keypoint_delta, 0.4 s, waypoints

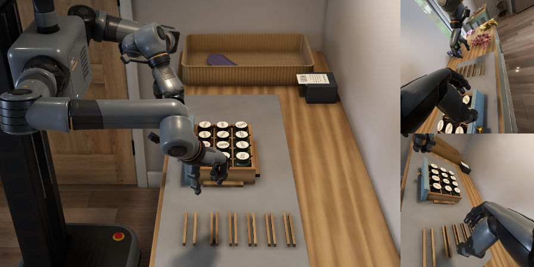R 3 852 1077, 1 100 -1, 72 0 69, 48, tips 17 14 124, 26 79 124, 6 79 125, -13 40 67. L -110 813 1358, 0 100 0, -55 0 84, 49, tips 17 -14 123, 26 -79 125, 6 -79 125, -13 -40 66. Camera 1034, -1 55 84, 100 2 0

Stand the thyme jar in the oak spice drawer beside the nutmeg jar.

R500500500t500500500i500500500m500500500r500500499 L496502501498500505503500497t500500500i500499500m500500500r500500499
